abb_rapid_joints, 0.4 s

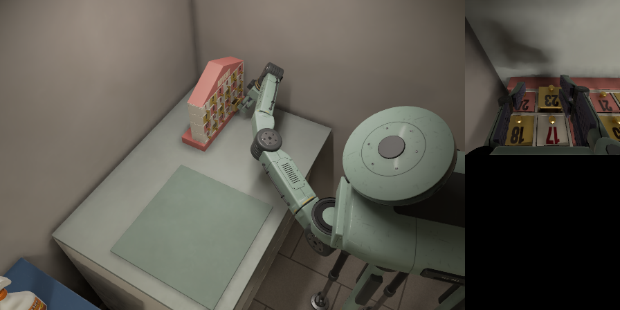R joints 38 104 96 50 -78 -86 -74, 644 -628 77, 47 -12 -88, 24 97 0, 58. Torso joints 550. Base. Camera 352 644 1255, 18 -62 -76, -97 -26 -1
MoveAbsJ [37.8,104.5,96.2,50.1,-77.6,-86.1,-73.5], vmax, fine, tool0;
g_MoveTo 58.1;
Set_torso [550.5];
Set_base [0.0,0.0,0.0];

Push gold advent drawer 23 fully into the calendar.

MoveAbsJ [42.0,102.8,96.1,38.4,-76.5,-84.5,-66.1], vmax, fine, tool0;
Set_base [0.0,-0.2,0.0];
